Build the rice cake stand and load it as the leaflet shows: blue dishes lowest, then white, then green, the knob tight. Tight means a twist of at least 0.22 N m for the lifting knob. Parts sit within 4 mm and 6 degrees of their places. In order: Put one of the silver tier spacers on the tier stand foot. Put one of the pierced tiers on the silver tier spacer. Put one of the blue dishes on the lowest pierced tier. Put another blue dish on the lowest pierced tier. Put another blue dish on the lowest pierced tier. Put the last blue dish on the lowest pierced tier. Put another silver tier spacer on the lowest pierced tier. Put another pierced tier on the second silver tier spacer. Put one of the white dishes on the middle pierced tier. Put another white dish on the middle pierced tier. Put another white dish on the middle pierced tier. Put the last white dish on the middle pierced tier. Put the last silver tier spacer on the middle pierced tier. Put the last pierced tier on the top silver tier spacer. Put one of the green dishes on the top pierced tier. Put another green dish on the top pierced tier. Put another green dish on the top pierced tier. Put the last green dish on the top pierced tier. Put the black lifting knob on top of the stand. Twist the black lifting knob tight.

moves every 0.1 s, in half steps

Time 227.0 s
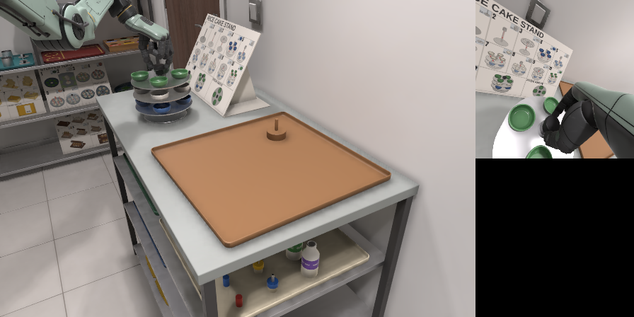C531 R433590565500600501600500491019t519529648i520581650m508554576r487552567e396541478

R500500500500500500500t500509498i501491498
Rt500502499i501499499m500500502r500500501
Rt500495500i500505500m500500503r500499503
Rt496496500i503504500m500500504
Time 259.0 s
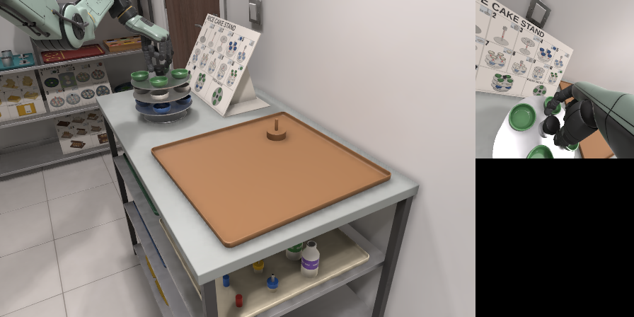C531 R433591565500600501600500491008t497537648i541573650m508554584r487550574e396541478

Rt507510500i494491499
Rt509506501
Rt509505500i495495498
Rt510504500i494496498
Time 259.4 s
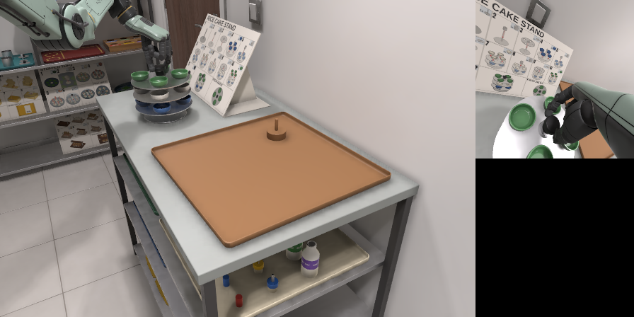C531 R433591565500600501600500491007t500537649i539573650m508554584r487550574e396541478

Rt511503499i492497497
R500502500t512503499i491497498
Rt514504499i491496498
Rt514506498i491495498
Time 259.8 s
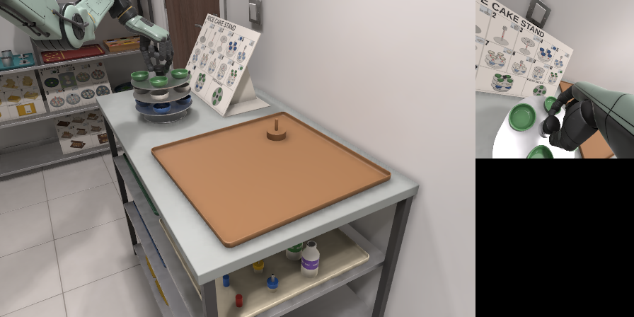C531 R433591565500600501600500491017t509531649i529579650m508554584r487550574e396541478

R500500500t514507498i492494498
Rt512509498i494493498
Rt506500500i495501500
Rt503497500i498504500
